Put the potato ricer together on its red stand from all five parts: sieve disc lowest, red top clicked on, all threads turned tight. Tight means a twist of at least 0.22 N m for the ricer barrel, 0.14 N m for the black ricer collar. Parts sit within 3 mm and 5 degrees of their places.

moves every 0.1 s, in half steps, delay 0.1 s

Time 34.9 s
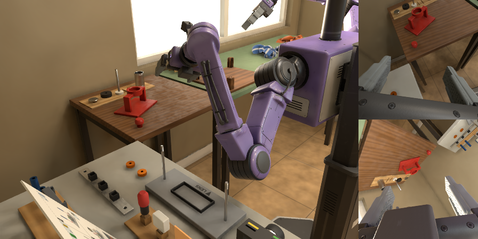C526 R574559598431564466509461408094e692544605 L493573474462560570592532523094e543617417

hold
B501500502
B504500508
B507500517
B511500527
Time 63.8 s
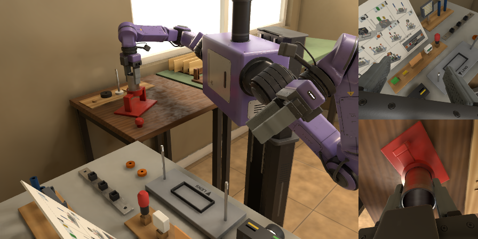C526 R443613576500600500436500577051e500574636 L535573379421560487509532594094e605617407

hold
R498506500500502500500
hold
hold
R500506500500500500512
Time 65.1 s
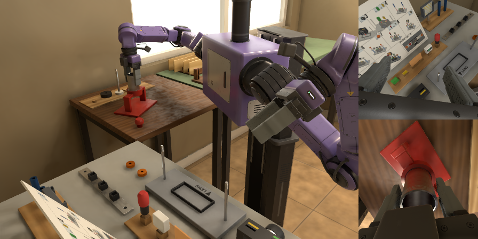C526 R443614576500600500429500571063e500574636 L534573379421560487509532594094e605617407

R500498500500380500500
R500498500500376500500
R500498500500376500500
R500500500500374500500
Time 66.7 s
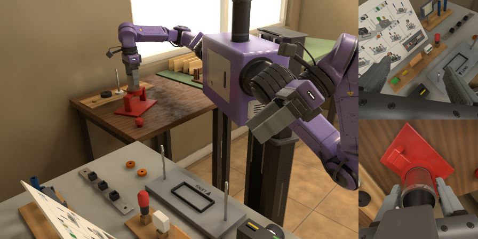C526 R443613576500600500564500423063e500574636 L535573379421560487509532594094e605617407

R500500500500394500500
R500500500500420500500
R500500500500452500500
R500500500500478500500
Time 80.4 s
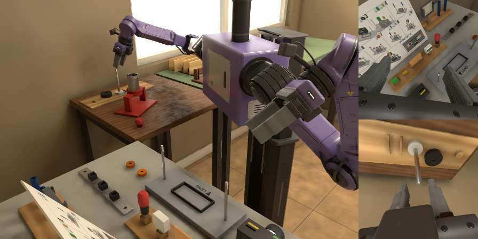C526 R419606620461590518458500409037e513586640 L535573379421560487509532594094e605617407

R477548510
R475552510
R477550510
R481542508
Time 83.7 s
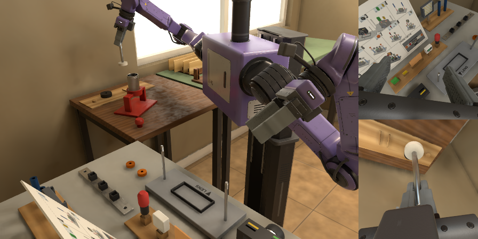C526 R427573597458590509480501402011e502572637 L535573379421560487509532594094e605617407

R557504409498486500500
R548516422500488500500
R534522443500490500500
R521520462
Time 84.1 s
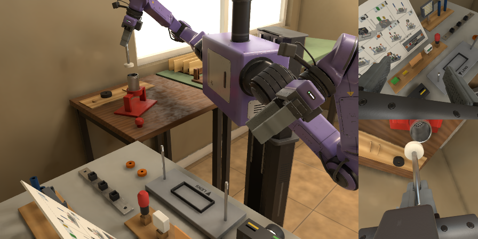C526 R438572580457590505489501401011e500568636 L535573379421560487509532594094e605617407

R511514483
hold
R502502500
hold
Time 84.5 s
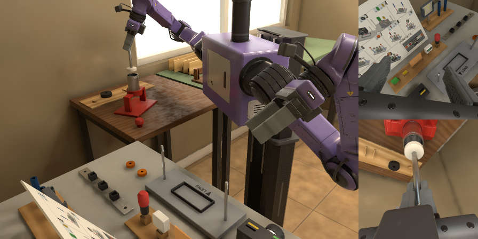C526 R440575576457590504491500400011e500569636 L534573379421560487509532594094e605617407

hold
R500504500500498500500
R500510500
R500520500
R500526500
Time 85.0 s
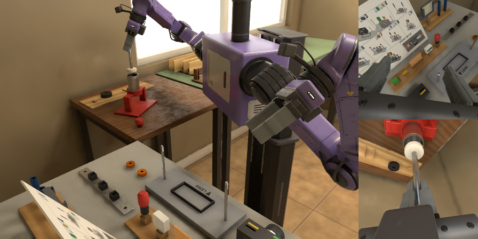C526 R440576576457590504492500400011e500570636 L535573379421560487509532594094e605617407

R500530500500500498500
R502532500
R502540500
R502548500
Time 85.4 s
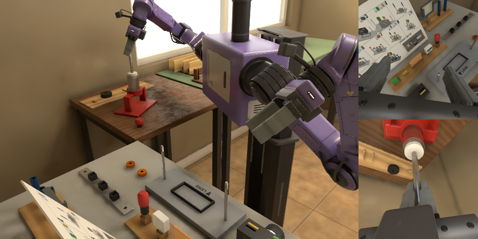C526 R440582576458591504492500400011e502572637 L534573379421560487509532594094e605617407

R500556500
R500560500
R500560500
R502556500
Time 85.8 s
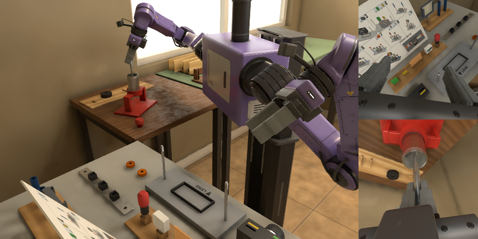C526 R440592576458591504492500400011e505577638 L534573379421560487509532594094e605617407

R502546500
R502534500
R500522500
R500512500
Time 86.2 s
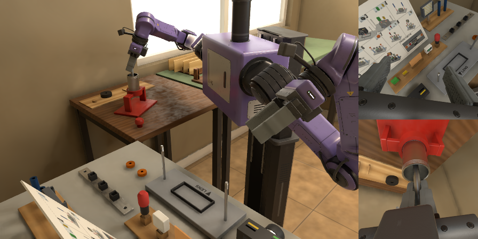C526 R440599576458591504492500400011e507580639 L535573379421560487509532594094e605617407

hold
hold
hold
R500504500500500500525
hold
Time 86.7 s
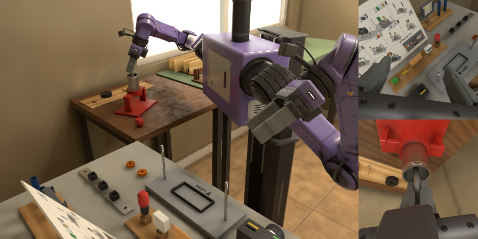C526 R440600576458590504492500400011e507581639 L535573379421560487509532594094e605617407

hold
hold
R500498500
R500490500
R500480500
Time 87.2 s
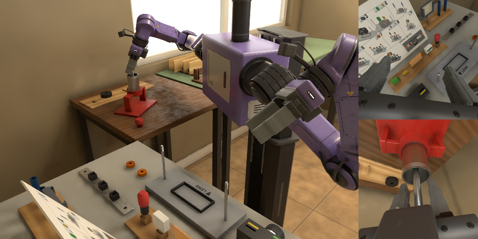C526 R440600576457590504492500400036e507581639 L535573379421560487509532594094e605617407

R500462500
R498446500
R492432505502496498500
R485428513504488496500
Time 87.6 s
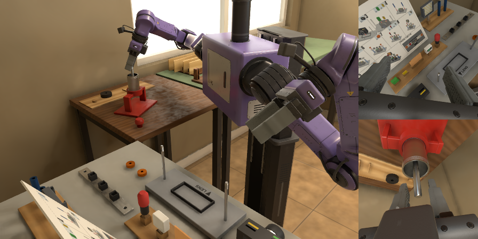C526 R440593576457590504492500400036e505577638 L535573379421560487509532594094e605617407

R466442531511476491500
R448464548517462489507
R425496568527448488500
R410522581533436489517
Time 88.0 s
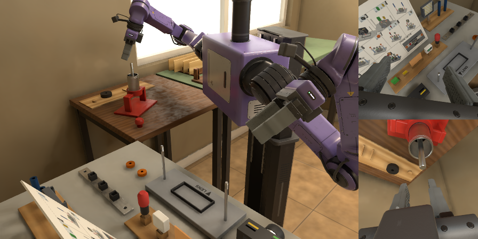C526 R434584582462592504508507401044e502573637 L535573379421560487509532594094e605617407

R402546588537428491500
R400560588540426495512
R406576583538424495500
R412588579536424493507
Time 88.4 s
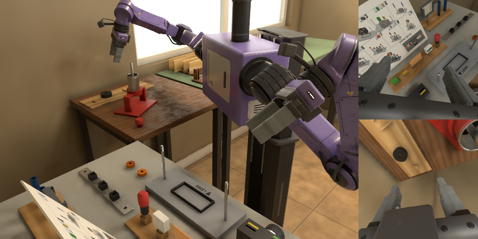C526 R417591596465593508548526416067e500573636 L535573379421560487509532594094e605617407

R423600570529422486500
R435608561524424478500
R448616550515424467500
R459618541509428459500
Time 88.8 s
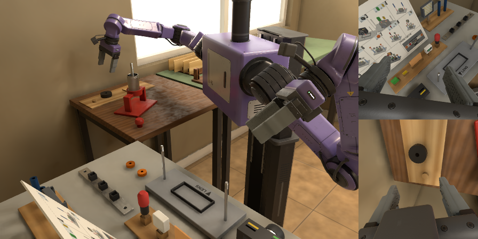C526 R404608608470595509582530452074e496571634 L535573379421560487509532594094e605617407

R472608530501434456500
R484594521495444460503
R491568513494460468500e449498462
R496546506494474480500e462506473
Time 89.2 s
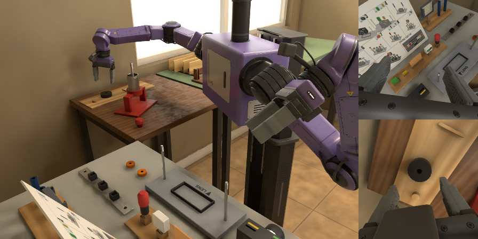C526 R400625613491600503598510484077e487567629 L534573379421560487509532594094e605617407

R498524502497486490500e477504484
hold
hold
hold
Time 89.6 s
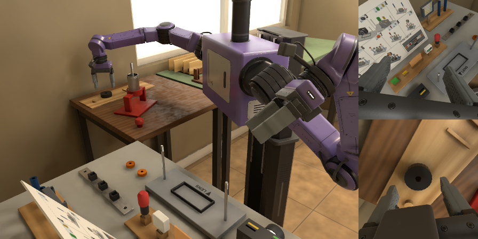C526 R399631614500600500600500496077e482568625 L534573379421560487509532594094e605617407

R500506500
R500514500
R500530502
R500542502
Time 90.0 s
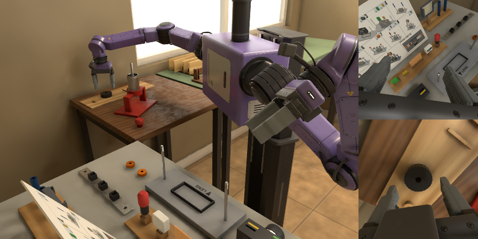C526 R399632614500600500600500496077e482568625 L535573379421560487509532594094e605617407

R502550502
R500546500502502500500
R500536500
R500522500
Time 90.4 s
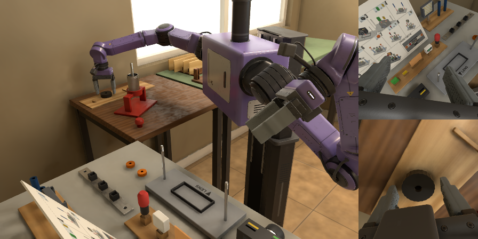C526 R399640614500600500600500496077e481570624 L534573379421560487509532594094e605617407

R500510500500500500500
hold
hold
hold
R500500500500500500478
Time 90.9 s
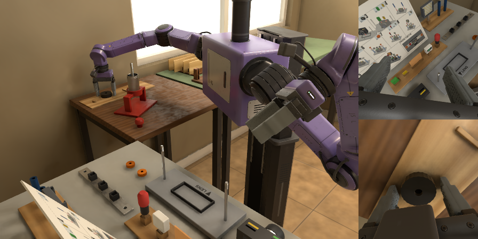C526 R399642614500600501600500495077e481571624 L535573379421560487509532594094e605617407

hold
hold
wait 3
R500490500500498500500
R500478498500496502500
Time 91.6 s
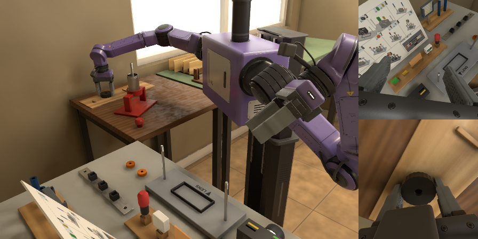C526 R399642614500600501600500495059e481571624 L535573379421560487509532594094e605617407

R502452498503492510500
R504428496507484517500
R505398492512474529500
R509376485517466537500
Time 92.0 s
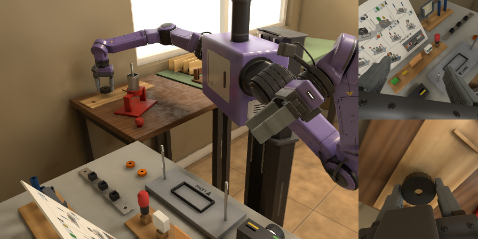C526 R399634614493600503600507502059e484569627 L534573379421560487509532594094e605617407

R516364479521460538500
R526360470523458536500
R537366461522456528500
R548372452521456518500
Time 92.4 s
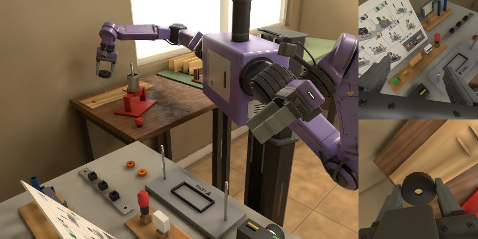C526 R403608609467594511591529530059e498572635 L535573379421560487509532594094e605617407

R562384443516456505500
R573394436513458493500
R586410425508456479500
R596424418506456469500
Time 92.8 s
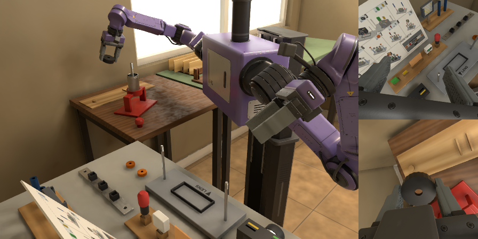C526 R413590600463592510581527552059e500572636 L535573379421560487509532594094e605617407

R605446412501454460500
R611466409498456454500
R606490414496458454500
R592506425495464458500
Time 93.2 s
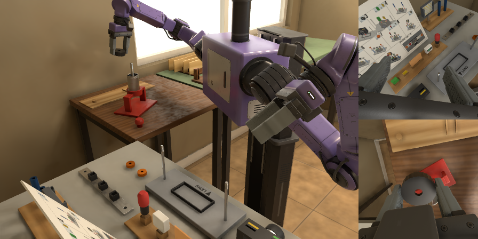C526 R433581584484599504566508575059e496564633 L535573379421560487509532594094e605617407

R568516447495472466500
R545518464496482476500
R523514482
R509508491500496494500
